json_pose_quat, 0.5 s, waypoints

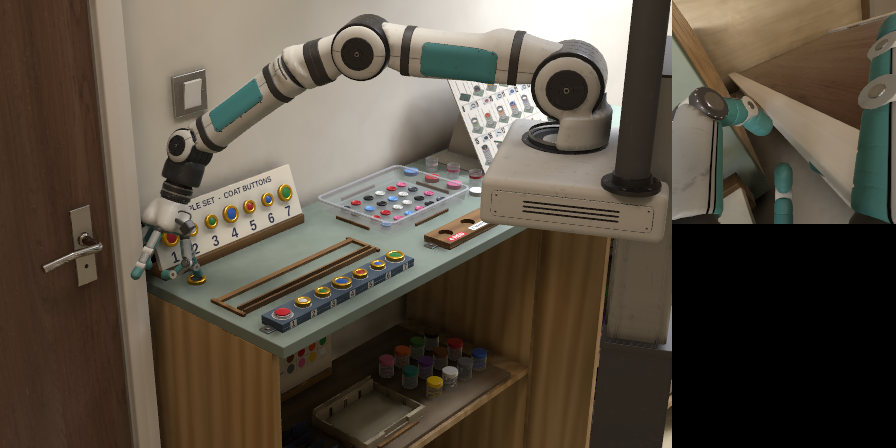R 808 108 57, 21 38 -90, 97 -19 15, 47, tips 0 -30 132, 109 -35 133, 16 31 132, -18 24 132, -111 -36 131. Base. Camera -91 1738 955, 28 -87 -40, -95 -30 -1
{"arm": {"position": [0.808, 0.108, 0.057], "rotation": [0.077, -0.742, -0.633, -0.209], "gripper": 0.047, "thumb": [0.000, -0.030, 0.132], "index": [0.109, -0.035, 0.133], "middle": [0.016, 0.031, 0.132], "ring": [-0.018, 0.024, 0.132], "little": [-0.111, -0.036, 0.131]}, "base": [0.000, 0.000, 0.000]}

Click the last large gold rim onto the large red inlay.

{"arm": {"position": [0.783, 0.135, 0.047], "rotation": [0.078, -0.729, -0.658, -0.173], "gripper": 0.049, "index": [0.113, -0.036, 0.129], "middle": [0.032, 0.020, 0.134], "ring": [-0.017, 0.023, 0.132], "little": [-0.113, -0.037, 0.130]}, "base": [0.001, 0.000, 0.000]}
